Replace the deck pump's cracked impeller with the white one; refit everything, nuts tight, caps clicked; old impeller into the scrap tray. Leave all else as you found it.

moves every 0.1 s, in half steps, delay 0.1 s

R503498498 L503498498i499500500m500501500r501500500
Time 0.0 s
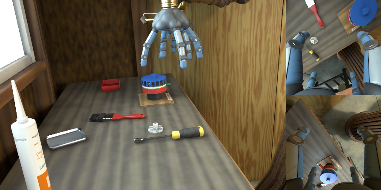C519 R544567599500600500525500403195t500390679i609500679m500609679r391500679e638502645 L525553501500600500475500597195t500610679i610500679m500390679r390500679e624489531

Rt500506500i494500500m500494500r506500500 Lt500494500i494500500m500506500r506500500
R503496498t500512500i489500500m500489500r511500500 Lt500488500i488500500m500512500r512500500
Rt500511500i489500500m500489500r511500500 L503498498t500489500i488500500m500512500r512500500
Rt500508500i489500500m500489500r511500500 Lt500492500i489500500m500511500r511500500
Rt500505500i489500500m500489500r511500500 Lt500494500i489500500m500511500r511500500
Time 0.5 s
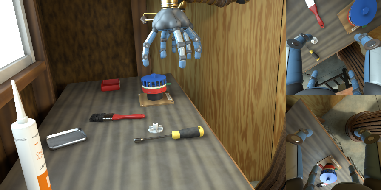C519 R544567599500600500525500403176t500402679i598500679m500598679r402500679e637502645 L525553501500600500475500597175t500598679i597500679m500403679r403500679e624489531

Rt500505500i489500500m500489500r511500500 Lt500495500i489500500m500511500r511500500
Rt500506500i489500500m500489500r511500500 Lt500494500i489500500m500511500r511500500
Rt500507500i489500500m500489500r511500500 Lt500493500i489500500m500511500r511500500
Rt500508500i489500500m500489500r511500500 Lt500492500i489500500m500511500r511500500
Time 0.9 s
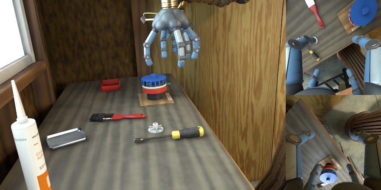C519 R544567599500600500525500403155t500410679i584500679m500584679r416500679e637502645 L525553501500600500475500597154t500590679i583500679m500417679r417500679e624489531

Rt500508500i489500500m500489500r511500500 Lt500491500i489500500m500511500r511500500
Rt500509500i489500500m500489500r511500500 Lt500491500i488500500m500512500r512500500
Rt500509500i489500500m500489500r511500500 Lt500491500i488500500m500512500r512500500
Rt500509500i488500500m500488500r512500500 Lt500491500i488500500m500512500r512500500
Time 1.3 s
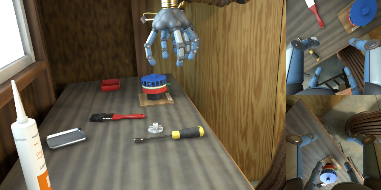C519 R544567599500600500525500403130t500421679i571500679m500571679r429500679e637502645 L525553501500600500475500597129t500579679i570500679m500430679r430500679e624489531

Rt500509500i488500500m500488500r512500500 Lt500491500i488500500m500512500r512500500
Rt500510500i488500500m500488500r512500500 Lt500489500i488500500m500512500r512500500
Rt500511500i487500500m500487500r513500500 Lt500488500i488500500m500512500r512500500
Rt500512500i487500500m500487500r513500500 Lt500488500i487500500m500513500r513500500
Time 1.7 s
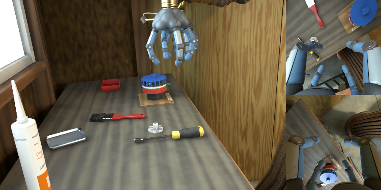C519 R544567599500600500525500403104t500433679i556500679m500556679r444500679e637502645 L525553501500600500475500597101t500566679i555500679m500445679r445500679e624489531

Rt500513500i487500500m500487500r513500500 Lt500487500i487500500m500513500r513500500
Rt500513500i487500500m500487500r513500500 Lt500487500i488500500m500512500r512500500
Rt500513499i487500499m500487499r513500499 Lt500487500i494500500m500506500r506500500
Rt500513499i488500499m500488499r512500499 Lt500487500i496500500m500504500r504500500
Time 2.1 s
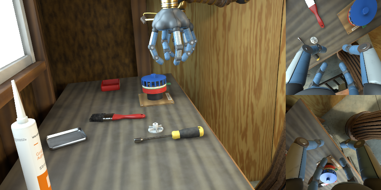C519 R544567599500600500525500403072t500449679i541500679m500541679r459500679e637502645 L525553501500600500475500597070t500549679i540500679m500460679r460500679e624489531

Rt500513500i494500500m500494500r506500500 Lt500495498i491500497m500509497r509500497
Rt500512500i496500500m500496500r504500500 Lt500484493i474500488m500526488r526500488
Rt500502500 Lt500497499i497500499m500503499r503500499
Rt500509495i482500492m500482492r518500492 Lt500490497i491500496m500509496r509500496
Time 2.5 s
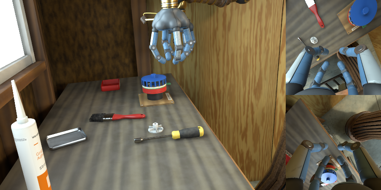C519 R544567599500600500525500403047t500465679i532500679m500532679r468500679e637502645 L525553501500600500475500597038t500534675i524500673m500476673r476500673e624489531

Rt500503500i499500500m500499500r501500500 Lt500505504i515500506m500485506r485500506
Rt500507498i492500496m500492496r508500496 Lt500504503
Rt500515494i482500490m500482490r518500490
Rt500499502i506500503m500506503r494500503
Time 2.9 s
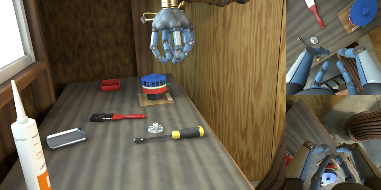C519 R544567599500600500525500403032t500471677i523500675m500523675r477500675e637502645 L525553501500600500475500597052t500537679i535500678m500465678r465500678e624489531

Rt500500501i502500501m500502501r498500501
Rt500492504i516500507m500516507r484500507
Rt500496502
hold
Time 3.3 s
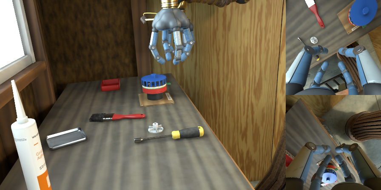C519 R544567599500600500525500403034t500472677i526500677m500526677r474500677e637502645 L525553501500600500475500597056t500538679i538500679m500462679r462500679e624489531

hold
hold
hold
R503496498 L505496496
R505496496
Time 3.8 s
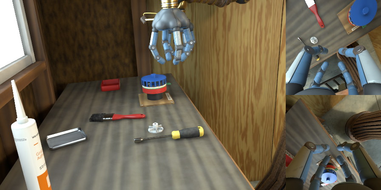C519 R544567599500600500525500403042t500469679i530500678m500530678r470500678e637502645 L525553501500600500475500597056t500538679i538500679m500462679r462500679e624489531

L506498498
hold
hold
hold
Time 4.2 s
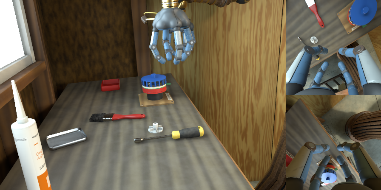C519 R545567598500600500525500403042t500469679i530500678m500530678r470500678e638502645 L525553501500600500475500597056t500538679i538500679m500462679r462500679e625489531

B500505498
B500518492
B500533485
B500542481
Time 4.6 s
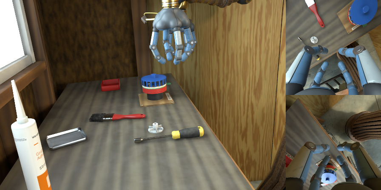C519 R548568596501600499522499403042t500469679i530500678m500530678r470500678e642502639 L526553499501600499477501597056t500538679i538500679m500462679r462500679e627489525

B500541482
B500532486
R500502507 B500515493
hold
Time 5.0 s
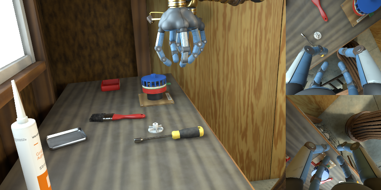C519 R555566583500600501519501402042t500469679i530500678m500530678r470500678e650502627 L530553487500600501481499598056t500538679i538500679m500462679r462500679e630489515

hold
hold
hold
hold
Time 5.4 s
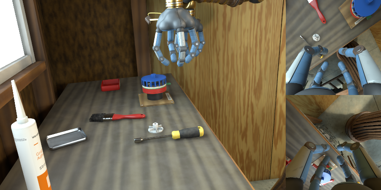C519 R554568589501600499518499402042t500469679i530500678m500530678r470500678e650502628 L528553494501600499482501598056t500538679i538500679m500462679r462500679e630489515

hold
L505498489
hold
hold
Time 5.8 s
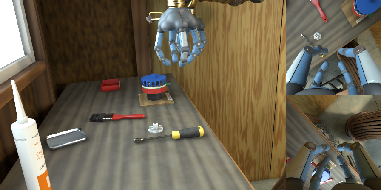C519 R555566585500600500519500402042t500469679i530500678m500530678r470500678e650502627 L529553489500600500481500598056t500538679i538500679m500462679r462500679e630489514

R501500504 L501498504
hold
L501496494
L500496493501502502500
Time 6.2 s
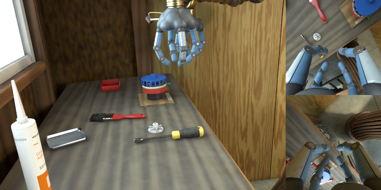C519 R554567587500600500518500402042t500469679i530500678m500530678r470500678e650502627 L528553491500600500481500598056t500538679i538500679m500462679r462500679e630489515

L496494495502504503500
L492492499502506503500
L487488502502506503500e490502493
L484486505502508506500e489506488
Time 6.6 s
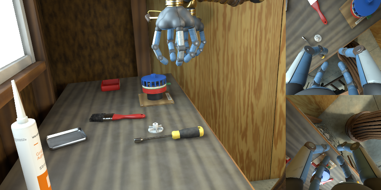C519 R555567586500600500519500402042t500469679i530500678m500530678r470500678e650502627 L526552491499600501485499599056t500538679i538500679m500462679r462500679e629489514

L482486503502510506500e490504490
L480484503502510506500e487502489
L478480501503512508500e486504488
L477478502504514509500e486504488
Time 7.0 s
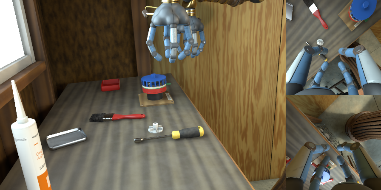C519 R554567587500600500518500402042t500469679i530500678m500530678r470500678e650502627 L521548492494600503494497600056t500538679i538500679m500462679r462500679e626490511

L476478505504516509500e485506486
L474478504504516509500e484506485
L472476506503518510500e483506483
L472474508503520510500e483504483
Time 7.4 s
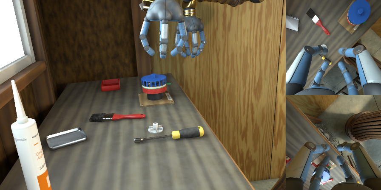C519 R554567586500600500519500402042t500469679i530500678m500530678r470500678e650502627 L515544493489599506505494600056t500538679i538500679m500462679r462500679e624492509

L472472508503522510500e481506481
L473472510503524510500e482508479
L474472512503526510500e482508479
L475472513504526512500e483508477
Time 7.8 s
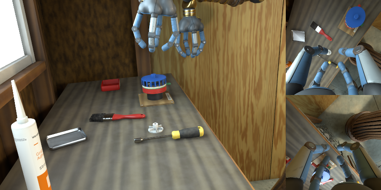C519 R554567586500600500519500402042t500469679i530500678m500530678r470500678e650502627 L507537497482598510525494597056t500538679i538500679m500462679r462500679e620494503

L476474515502528513500e484510475
L477476517501530512500e483510473
L481476519501532512500e483510473
L484476519501534512500e484510472
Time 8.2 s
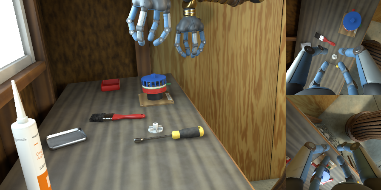C519 R554567586500600500519500402042t500469679i530500678m500530678r470500678e650502627 L501532501477596516547497588056t500538679i538500679m500462679r462500679e617496498

L488478521501534512500e485510469
L491482524501536512500e485510469
L494486526500538510500e486512468
L500490527500540510500e486512468
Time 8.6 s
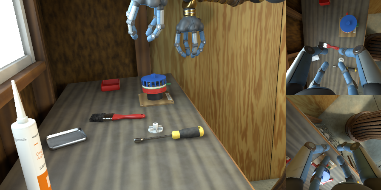C519 R555567586500600500519500402042t500469679i530500678m500530678r470500678e650502627 L498528507475594522570502572056t500538679i538500679m500462679r462500679e614499491

L506492528500542510500e490512465
L511498529499542508500e491512464
L518502531499544508500e491512464
L524508532500546507500e494514465
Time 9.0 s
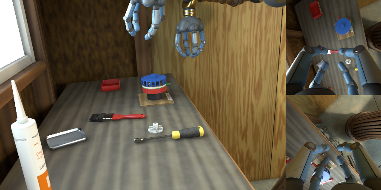C519 R554567586500600500519500402042t500469679i530500678m500530678r470500678e650502627 L499528513476593527587508549056t500538679i538500679m500462679r462500679e613501485

L529512533501546504500e494514465
L536518533501548504500e496514464
L542524534501550504500e498514464
L551528532501550502500e500514463
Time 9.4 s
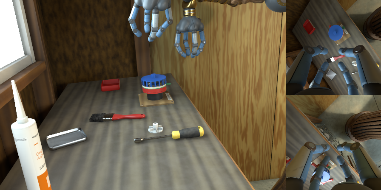C519 R554567586500600500519500402042t500469679i530500678m500530678r470500678e650502627 L507532523485593534599512510056t500538679i538500679m500462679r462500679e612506475

L557530530503550500500e500512463
L557532527504550502500e503512463
L554530523504548502500e501510464
L546524516504546505500e497508465
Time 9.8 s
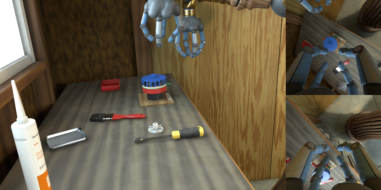C519 R555567586500600500519500402042t500469679i530500678m500530678r470500678e650502627 L520539529497592539595514473056t500538679i538500679m500462679r462500679e614509466

L530516508503542508500e492504466
L513506498505536511500e486500468
L495498489505530514500e484498467
L481490481502524516500e479494468
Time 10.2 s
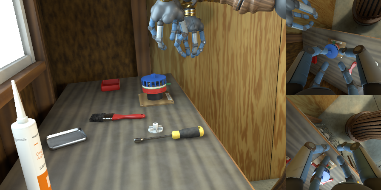C519 R554567586500600500519500402042t500469679i530500678m500530678r470500678e650502627 L523541530501591541582523448056t500538679i538500679m500462679r462500679e612510459

L469484475500522520500e476492468
L460480470499520523500e475490466
L457478465498516524500e474490464
L454478461498514524500e474490462
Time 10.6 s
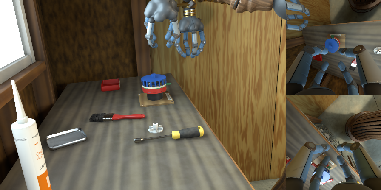C519 R554567586500600500519500402042t500469679i530500678m500530678r470500678e650502627 L514538524492591540569534436056t500538679i538500679m500462679r462500679e608509451

L456480457495516524500e476490461
L459480454495516524500e478488459
L459480454494516522500e481488457
L462484451492516523500e481488457
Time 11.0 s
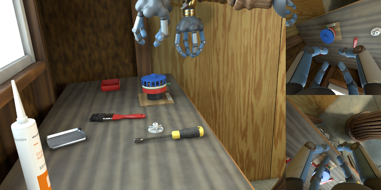C519 R554567586500600500519500402042t500469679i530500678m500530678r470500678e650502627 L503534514481590538553542427056t500538679i538500679m500462679r462500679e603507442

L465488449491516521500e486490453
L468490446490516520500e487488452
L471492444490516520500e489488451
L474496444490516520500e492490452
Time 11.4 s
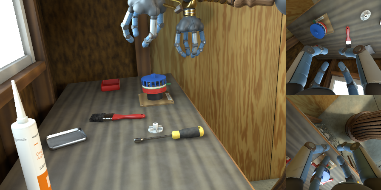C519 R554567586500600500519500402042t500469679i530500678m500530678r470500678e651502627 L496532505472590535539543419056t500538679i538500679m500462679r462500679e602505434

L477498442489516518500e495490452
L481500440487516517500e495488452
L483504440486516515500e498488450
L488508439486516515500e501490450
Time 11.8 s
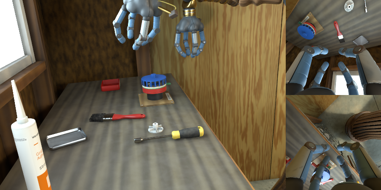C519 R554567586500600500519500402042t500469679i530500678m500530678r470500678e651502627 L490533490464588530520539410056t500538679i538500679m500462679r462500679e601503420

L490510438487516512500e502488449
L493510436487516512500e503488450
L497512435485518511500e505488449
L499512434483520510500e505486449
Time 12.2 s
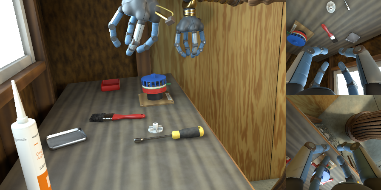C519 R554567586500600500519500402042t500469679i530500678m500530678r470500678e651502627 L487536477459588525505530405056t500538679i538500679m500462679r462500679e604502408

L502512432481522509500e505482446
L505512429482524506500e507480445
L509512424481526504500e507478445
L511510420479530505500e507476442
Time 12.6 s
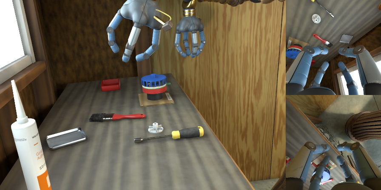C519 R554567586500600500519500402042t500469679i530500678m500530678r470500678e651502627 L487539461458589520485515402056t500538679i538500679m500462679r462500679e606498396

L516508417478534504500e508472440
L519508414477534499500e507470442
L522508415478534497500e507468445
L524506418479534495500e508466447
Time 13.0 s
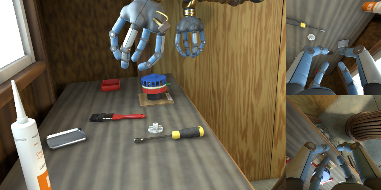C519 R555567586500600500519500402042t500469679i530500678m500530678r470500678e651502627 L491541443462591515460498408056t500538679i538500679m500462679r462500679e609492383

L527506421482534496500e509468449
L529504422482532496500e512468452
L530504423482530493500e511468455
L533504426484530492500e511468457
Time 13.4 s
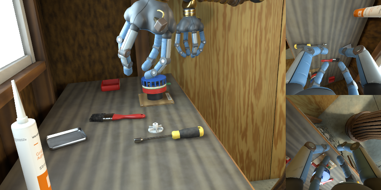C519 R554567586500600500519500402042t500469679i530500678m500530678r470500678e651502627 L497543425468594511438488422056t500538679i538500679m500462679r462500679e613486372

L535504430485530493500e512470459
L536504431487528492500e514470462
L538504433489526491500e514470465
L536504434489526491500e514470465
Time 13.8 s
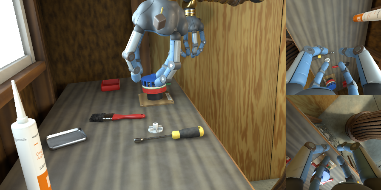C519 R555567586500600500519500402042t500469679i530500678m500530678r470500678e651502627 L503544412474596508424485437056t500538679i538500679m500462679r462500679e617481365

L538504437489526491500e514472468
L538502440491524491500e516472471
L540502443493522490500e517474473
L540504446493520490500e516476474
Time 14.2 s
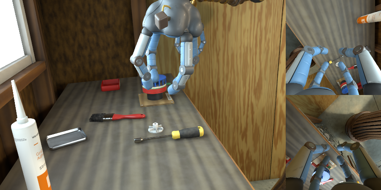C519 R555567586500600500519500402042t500469679i530500678m500530678r470500678e651502627 L513545396482598504411486456056t500538679i538500679m500462679r462500679e623474356

L539502449494520492500e515478477
L539500452494518492500e516476478
R503500500 L537502456494518492500e513478481
L535502460497516492500e511480482
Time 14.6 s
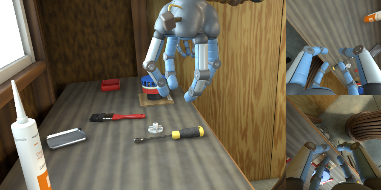C519 R555567586500600500519500402042t500469679i530500678m500530678r470500678e651502627 L521546385489599502405490470056t500538679i538500679m500462679r462500679e628470350

L534502462497516492500
L533500464497514492500
L531500468498512494500
L529500469498512494500
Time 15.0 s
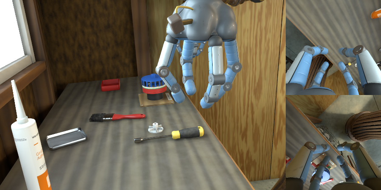C519 R555567586500600500519500402042t500469679i530500678m500530678r470500678e651502627 L528547377494600501402494481056t500538679i538500679m500462679r462500679e632466347

L528500474498510494500
L525500479498508494500e505484489
L522500479499508496500
L519498481499508496500
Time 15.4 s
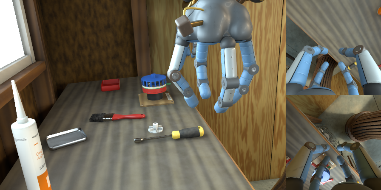C519 R555567586500600500519500402042t500469679i530500678m500530678r470500678e651502627 L533547372498600500401498488056t500538679i538500679m500462679r462500679e635463344

L516498488499506496500
L513498491
L510500493500502500500
L508498497500502500500
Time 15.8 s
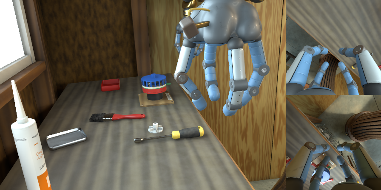C519 R555567586500600500519500402042t500469679i530500678m500530678r470500678e651502627 L535547369500600500400500492056t500538679i538500679m500462679r462500679e636463343

L506498498
hold
hold
hold
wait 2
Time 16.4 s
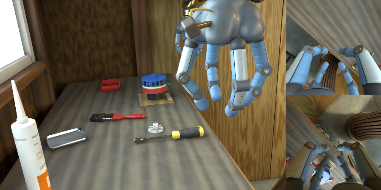C519 R555567586500600500519500402042t500469679i530500678m500530678r470500678e651502627 L536547369500600500400500492056t500538679i538500679m500462679r462500679e637462343

L502498503
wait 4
R503500500
R505500496
R508502494497502500500
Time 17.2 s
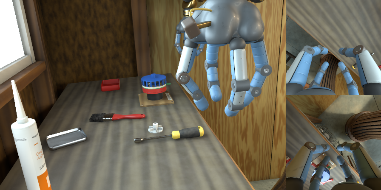C519 R555567586500600500519500402042t500469679i530500678m500530678r470500678e651502627 L536547369500600500400500492056t500538679i538500679m500462679r462500679e637462343

R511504492
R512504489497502500500
R512504486496502498500
R514506482496502498500e506512481
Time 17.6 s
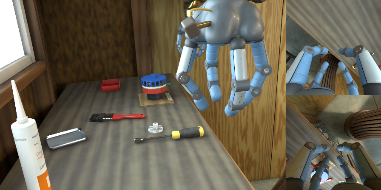C519 R557568583501600497517497401042t500469679i530500678m500530678r470500678e652503626 L536547369500600500400500492056t500538679i538500679m500462679r462500679e637462343

R516508478494504499500e509514479
R518508474493504498500e510514480
R520506473493504498500e509514479
R520506470493504498500e509514476
